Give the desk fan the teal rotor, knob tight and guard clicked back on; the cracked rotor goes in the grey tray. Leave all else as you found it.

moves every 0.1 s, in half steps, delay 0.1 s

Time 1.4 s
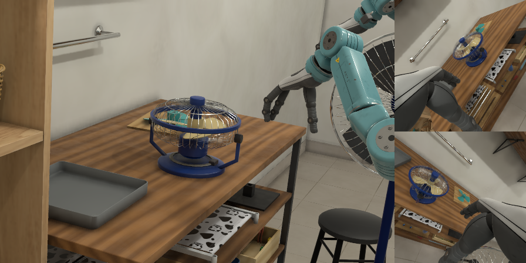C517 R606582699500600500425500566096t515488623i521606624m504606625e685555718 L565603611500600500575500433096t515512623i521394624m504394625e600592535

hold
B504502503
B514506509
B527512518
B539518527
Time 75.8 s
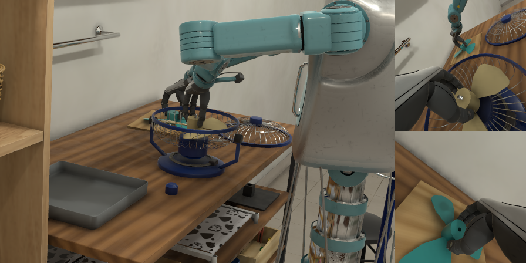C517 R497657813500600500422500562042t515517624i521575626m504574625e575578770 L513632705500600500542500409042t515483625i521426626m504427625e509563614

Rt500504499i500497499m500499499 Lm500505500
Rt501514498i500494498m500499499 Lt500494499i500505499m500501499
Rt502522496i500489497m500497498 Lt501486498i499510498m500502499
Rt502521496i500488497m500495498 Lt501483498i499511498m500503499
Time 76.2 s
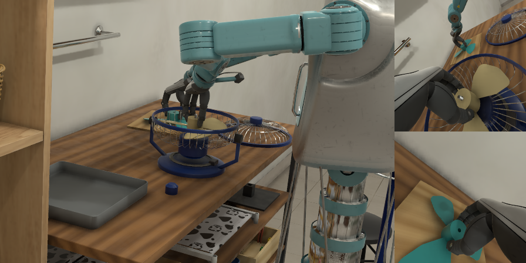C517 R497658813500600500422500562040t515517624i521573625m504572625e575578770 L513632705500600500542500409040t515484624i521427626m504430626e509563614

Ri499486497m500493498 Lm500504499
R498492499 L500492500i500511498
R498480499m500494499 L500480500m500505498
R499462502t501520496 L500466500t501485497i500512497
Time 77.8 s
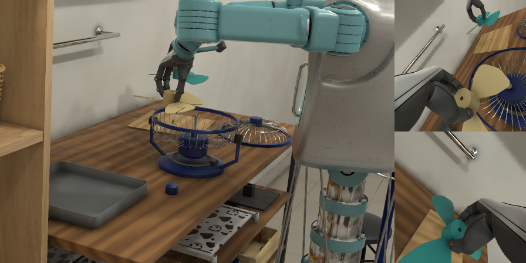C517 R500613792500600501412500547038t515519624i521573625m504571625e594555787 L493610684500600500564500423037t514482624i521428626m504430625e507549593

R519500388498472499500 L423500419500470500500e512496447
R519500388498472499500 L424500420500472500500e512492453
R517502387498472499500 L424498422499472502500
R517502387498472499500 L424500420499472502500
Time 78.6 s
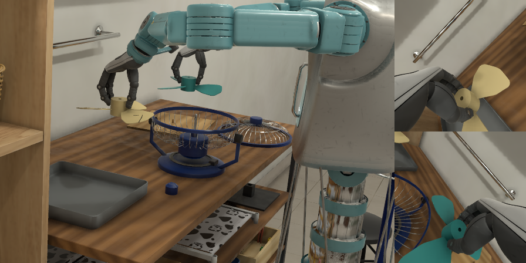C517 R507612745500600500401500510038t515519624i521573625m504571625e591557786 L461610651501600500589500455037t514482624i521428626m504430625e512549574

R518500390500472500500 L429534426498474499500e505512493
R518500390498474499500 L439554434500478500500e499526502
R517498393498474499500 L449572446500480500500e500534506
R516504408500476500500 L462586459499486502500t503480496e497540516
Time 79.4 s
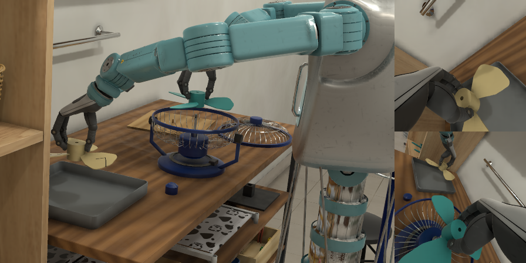C517 R513614706500600500403500477038t515519624i521573625m504571625e574561775 L440636630501600500598499480037t515482624i521428626m504430625e512560577

R501510498 L500538500
L502522501
hold
L500502500
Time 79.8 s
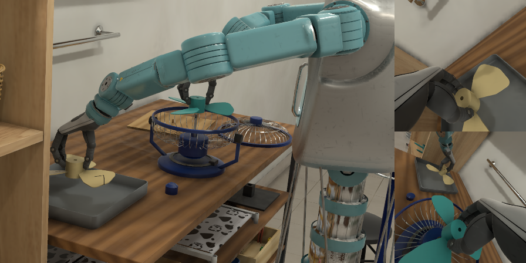C517 R513617705500600500403500476038t515519624i521573625m504571625e573563774 L440645630500600500598500480037t515482624i521428626m504430625e512565580

hold
hold
L500510500
L500520500
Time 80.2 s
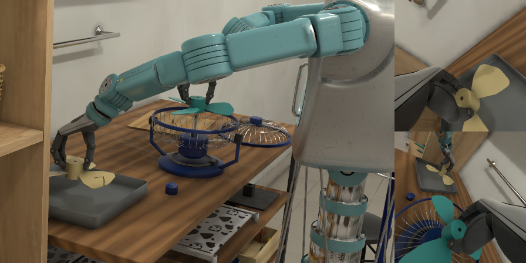C517 R513617705500600500403501476038t515519624i521573625m504571625e573563774 L440645630500600500598500480037t515482624i521428626m504430625e512566580

L502534501
L499544502
L500546500
L500538500
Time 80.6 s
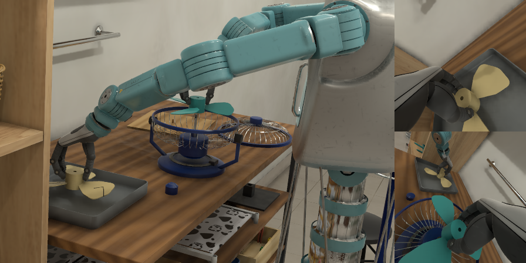C517 R513617705500600500403501476038t515519624i521573625m504571625e573563774 L440653630500600500598500480037t515482624i521428626m504430625e512569583

L500528500
L500520500
L500508500
hold
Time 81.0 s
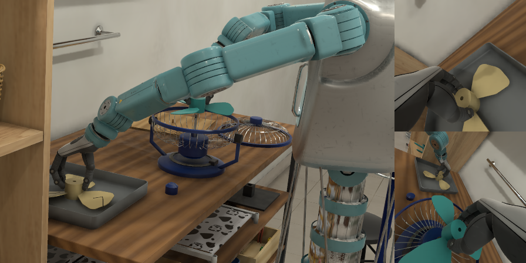C517 R513617705500600500403501476038t515519624i521573625m504571625e573563774 L440658630500600500598500480037t515482624i521428626m504430625e513574586

hold
L500502500
L500502500
R499500502
R501502503
R501504503
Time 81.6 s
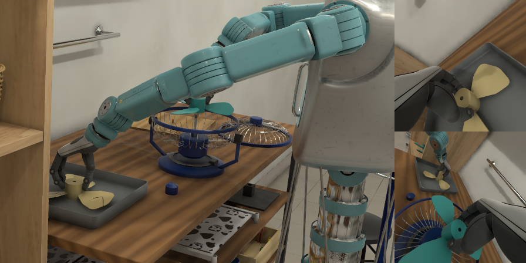C517 R513617705500600500403500476038t515519624i521573625m504571625e573563774 L440658630500600500598500480037t515482624i521428626m504430625e513574586

R500508500
R500510500
R500512500
R500510500
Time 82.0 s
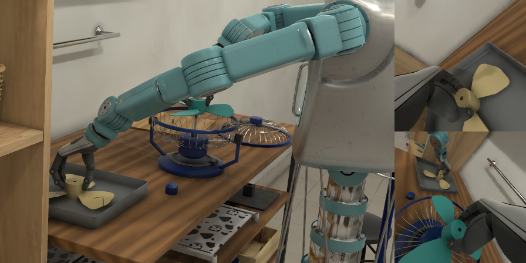C517 R513619705501600500403501476038t515519624i521573625m504571625e574564775 L440658630500600500598500480037t515482624i521428626m504430625e513574586

R500510500
R500510500
R500510500
R500510500
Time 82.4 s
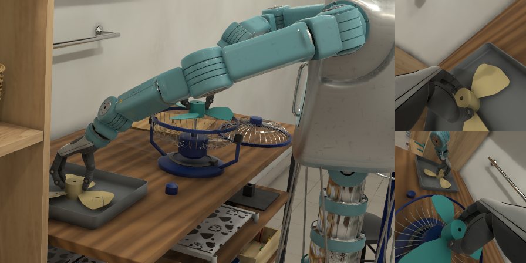C517 R513621705500600500403501476038t515519624i521573625m504571625e574565774 L440658630500600500598500480037t515482624i521428626m504430625e513574586

R500510500
R500510500
R500510500
R500512500
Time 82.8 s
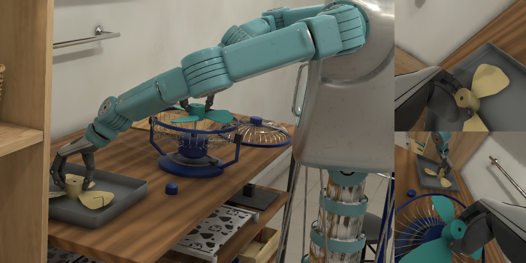C517 R513623705500600500403500476038t515519624i521573625m504571625e574566774 L440658630500600500598500480037t515482624i521428626m504430625e513574586

R500512500
R500512500
R500510500
R500510500
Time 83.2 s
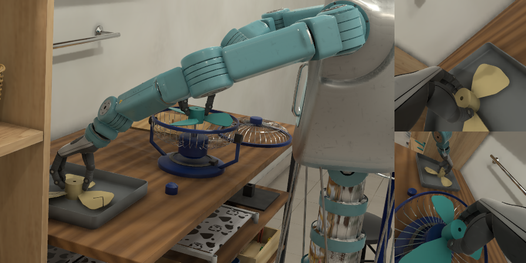C517 R513626705500600500403500476038t515519624i521573625m504571625e574567774 L440658630500600500598500480037t515482624i521428626m504430625e513574586

R500510500
R500510500
R501510498
R500512500
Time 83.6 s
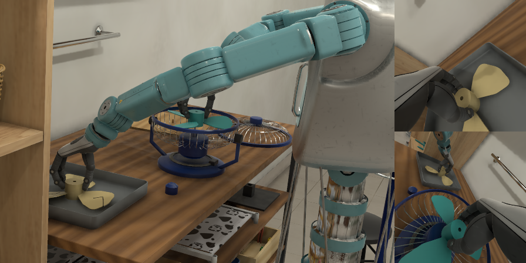C517 R513628705500600500403500476038t515519624i521573625m504571625e574568774 L440658630500600500598500480037t515482624i521428626m504430625e513574586

R500512500
R500510500 Lt501480496
R500510500
R500510500
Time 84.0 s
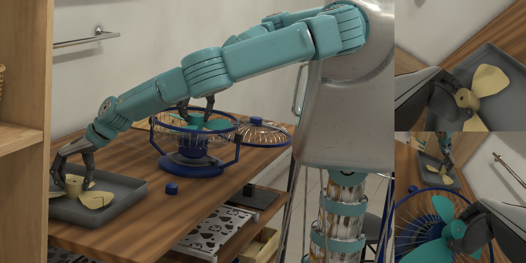C517 R513630705500600500403500476038t515519624i521573625m504571625e574570773 L440658630500600500598500480037t515482624i521428626m504430625e513574586

R500510500
R500510500
R500512500
R500510500
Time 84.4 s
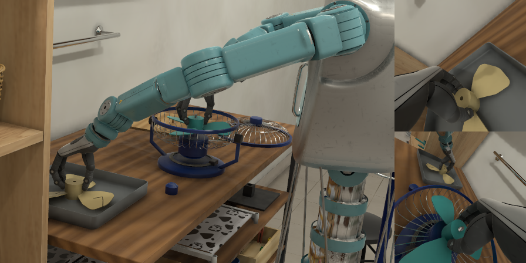C517 R513632705500600500403500476038t515519624i521573625m504571625e575571773 L440658630500600500598500480037t515482624i521428626m504430625e513574586

R500500500 L500500500
hold
R500500500
hold
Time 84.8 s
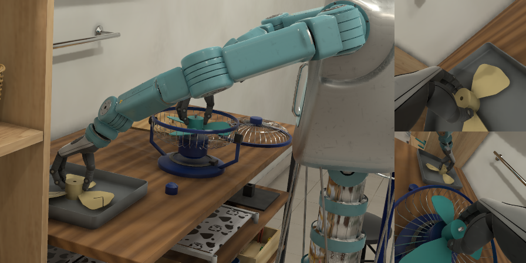C517 R513632705500600500403501476038t515519624i521573625m504571625e574571773 L440658630500600500598500480037t515482624i521428626m504430625e513574586

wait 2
Rt501515497i500490498m501495498 Lt501485498i499511498m500504499
Rt500505499i500497499m500498499 Lt500495499i500504499m500501499
Rt500499500i500501500m500501500 Lt500501500i500499500m500499500
Rt500499500i500501500m500501500 Lt500501500i500499500m500499500
Rt500498500i500502500m500502500 Lt500502500i500498500m500498500
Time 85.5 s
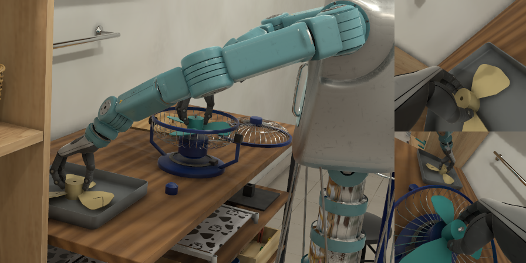C517 R513632705500600500403501476041t514517624i521574625m504572625e575571773 L440658630500600500598500480040t514483624i521427626m504429625e513574586

Rt500498500i500502500m500503500 Lt500502500i500498500m500497500
Rt500495500i500506500m500507500 Lt500504500i500495500m500494500
Rt501492500i500509500m500510500 Lt500502500
Rt501494500 Lt501500500i500497500m500496500
Rm500505500
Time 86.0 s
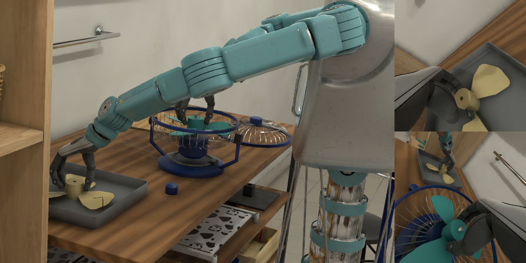C517 R513632705500600500403501476052t514513624i521580625m504579625e575571773 L440658630500600500598500480049t514486624i521422626m504423625e513574586

hold
Lt500499500
hold
R502500501
L500498500
R500492500 L500488500
R500484500 L500474500
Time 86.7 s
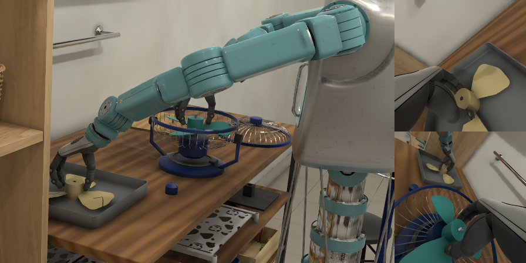C517 R513632705501600500403501476060t515509624i521584625m504584625e575571773 L440658630500600500598500480048t515485624i521421626m504422625e513574586

R500472500 L504456501500502500500
R500468500 L511442504500506500500
R500472500 L536442513500516500500
R500482500500506500500 L561450524500526500500
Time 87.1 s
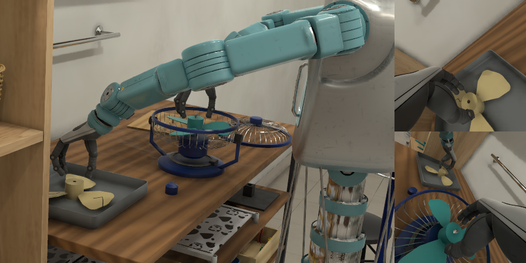C517 R513627705500600500403500476060t515509624i521584625m504584625e574568774 L441648630500600500597500477048t515485624i521421626m504422625e513569581

R500490500500536500500 L578470530501532498500
R500496500500570500500 L589490532501536498500e514482460
R499500497500588500500 L590500532501538498500
R499498497500586500500 L590502532501538498500
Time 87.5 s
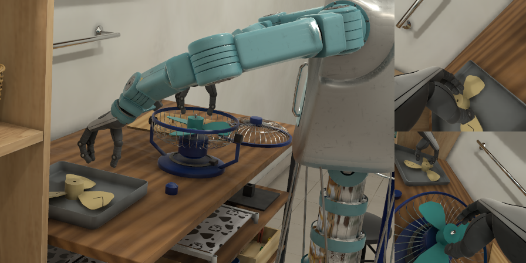C517 R513625705501600500400501509060t515509624i521584625m504584625e572570771 L458643636500600500589500455048t515485624i521421626m504422625e515564571

R500488500502556501500 L590502532501538498500
R501476503502522501500 L590502532500538500500
R504462514502506501500 L590500534500538500500
R508456532500508500500 L590500534501538498500
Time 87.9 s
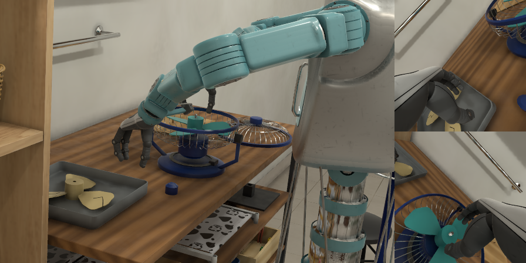C517 R513621705500600500409500541060t515509624i521584625m504584625e565573763 L477643643499600500574500432048t515485624i521421626m504422625e518563565

R515470560500514500500 L587502531501536498500e498492499
R520486586500520500500 L581506529501534498500e497496503
R524498600501522498500 L569514527498528499500
R526500605501524498500 L553524519498522499500
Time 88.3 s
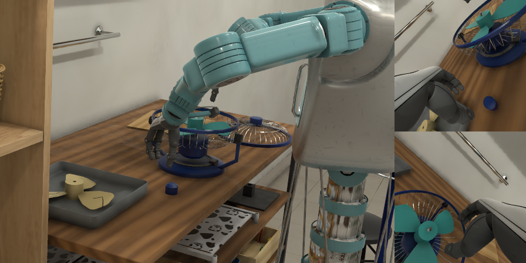C517 R517616719500600500414500551060t515509624i521584625m504584625e571569770 L495644649500600500554500416048t515485624i521421626m504422625e519563564

R529500604500524500500 L530528511501512498500
R531500604500526500500 L513524505
R535500604500526500500 L504516501500502500500
R540500601500524500500
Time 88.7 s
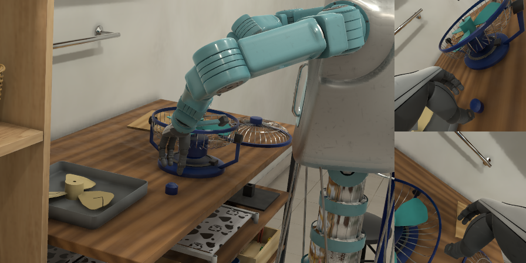C517 R524616744500600499426501567060t515509624i521584625m504584625e590565784 L501649651500600500548500412048t515485624i521421626m504422625e519567566

R546500597503524499500 L500500500500500500500
R551500595503526499500 L500500500
R557500590500526500500
R561500590500524500500
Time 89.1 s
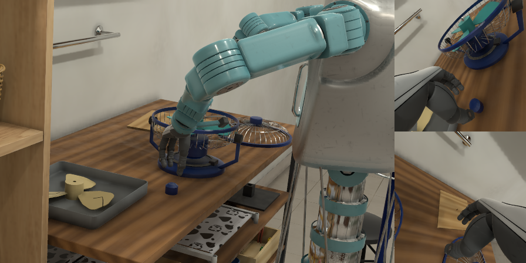C517 R533616761500600500438500578060t515509624i521584625m504584625e602562789 L501649651500600500547500412048t515485624i521421626m504422625e519567566

R567500586500524500500
R570500582501524498500
R574504579501524498500
R575510576500524500500
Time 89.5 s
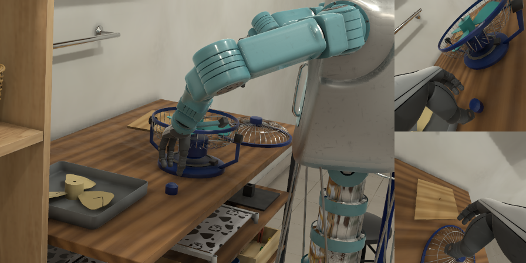C517 R548616779500600500452501588060t515509624i521584625m504584625e621557792 L501649651500600500547500412048t515485624i521421626m504422625e519567566

R573522575502522501500
R570536572500522500500
R558554559500518500500
R545566546500514500500
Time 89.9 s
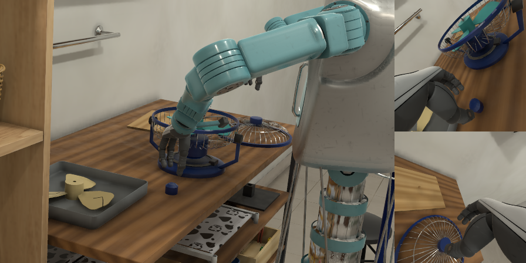C517 R563621794500600499467501594060t515509624i521584625m504584625e637551791 L501649651500600500547500412048t515485624i521421626m504422625e519567566

R529570527501508498500
R514562514
R503546503502502501500
R502532501
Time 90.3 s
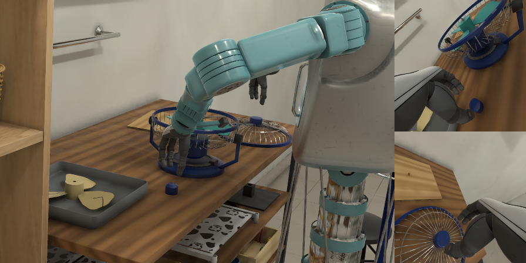C517 R568635799501600500472501596060t515509624i521584625m504584625e639552790 L500649651500600500548500412048t515485624i521421626m504422625e519567566

R500516500
R500506500
hold
hold
hold
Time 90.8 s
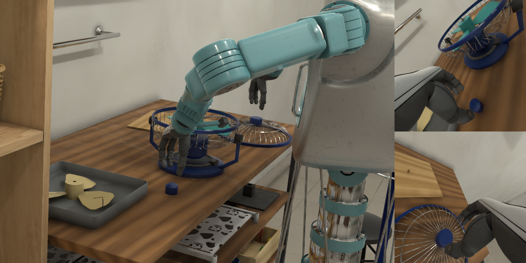C517 R568638799500600500472500596060t515509624i521584625m504584625e637553790 L500649651500600500548500412048t515485624i521421626m504422625e519567566

L500510500
L497520501
L497534501
L497544501
L500548500
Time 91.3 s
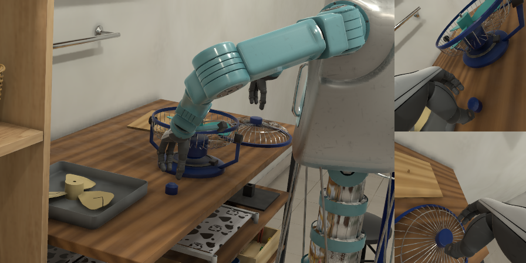C517 R568638799500600500472500596060t515509624i521584625m504584625e637553790 L500653651500600500548500412048t515485624i521421626m504422625e519569567

L500542500
L500532500
L500522500
L500510500
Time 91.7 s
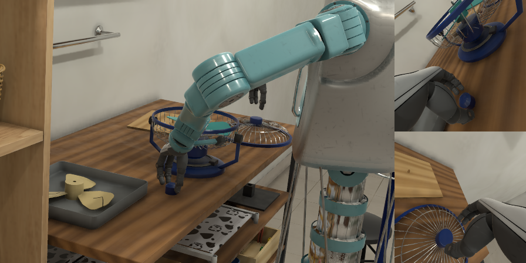C517 R568638799500600500472500596060t515509624i521584625m504584625e637553790 L500662651501600500547500412048t515485624i521421626m504422625e520575569

hold
hold
hold
Lt500495500i500506500m500505500
hold
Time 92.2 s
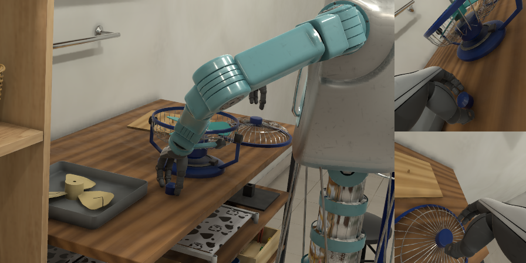C517 R568638799500600500472500596060t515509624i521584625m504584625e637553790 L500663651500600500547500412048t515485624i521422626m504422625e520575570

Lt500495500i500506500m500505500
Lt500496500i500506500m500505500
Lt500496500i500506500m500505500
Lt500496500i500506500m500505500
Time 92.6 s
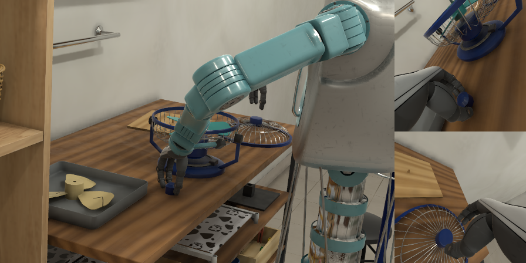C517 R568638799500600500472500596060t515509624i521584625m504584625e637553790 L500663651500600500548500412035t515479624i521430626m504428625e520575570

Lt500496500i500506500m500505500
Lt499500500i500501500m500505500
Lm500505500
L500502500m500505500
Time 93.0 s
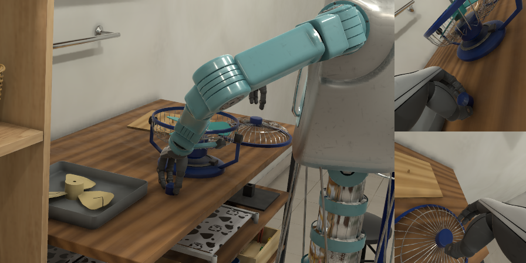C517 R568638799500600500472500596060t515509624i521584625m504584625e637553790 L500663651500600500548500412030t515479625i521433626m504435625e520575570

Lt501494499i500506499m501500500
Lt501487498i499509498m500501499
Lt501486497
L500500500m500502499
L500492500i500508498
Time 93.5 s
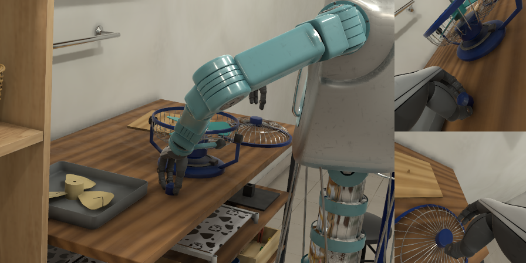C517 R568638799500600500472500596060t515509624i521584625m504584625e637553790 L500663651500600500548500412027t515477625i521434626m504435625e520576570

L500480500t501489498
L500460500m500503499
L500440500e492458487
L500420500
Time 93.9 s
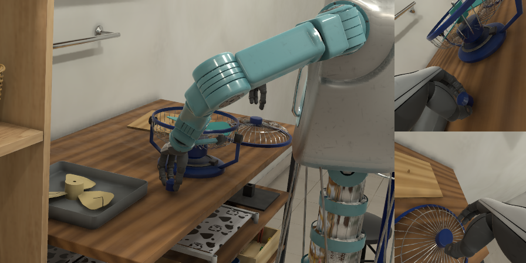C517 R568638799500600500472500596060t515509624i521584625m504584625e637553790 L500659651500600500548500412027t515477624i522434626m504435625e519573568

L497402501
L499392502
L499386502i499509498
L502388511500492500500t502487497i499510497e497442490
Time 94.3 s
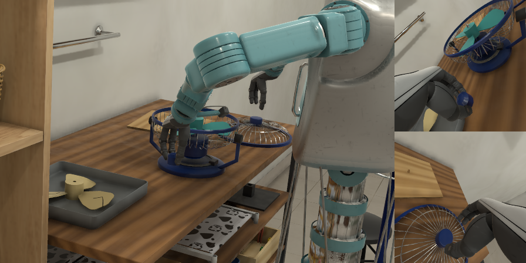C517 R568638799500600500472500596060t515509624i521584625m504584625e637553790 L500640652500600500548500412027t515477624i522434626m504435625e518561564

L506398530500480500500t502485497i499511497m501504499e487454512
L511418546500470500500t502487497i499510497
L513446558500464500500t502485497i499510497
L514470562500460500500i499511496m500504498
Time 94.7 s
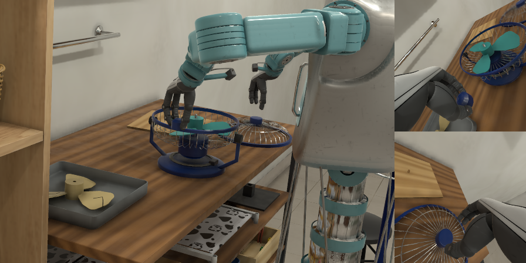C517 R568638799500600500472500596060t515509624i521584625m504584625e637553790 L501619657500600500558500419027t515477624i521435626m504435625e516552566

L514486562500460500500i499511497
L514494562500460500500e468506590
L515498560500460500500
L515500560500460500500
